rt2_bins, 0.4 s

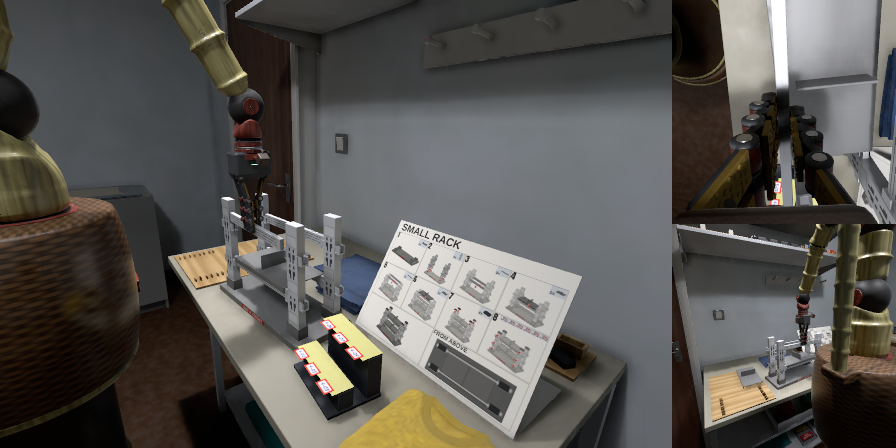R 469 -46 267, 0 0 -100, 100 5 0, 9. Base. Camera 162 -830 514, 56 78 -29, 81 -58 1

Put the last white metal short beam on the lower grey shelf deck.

0 133 131 126 128 128 138 254 128 128 128
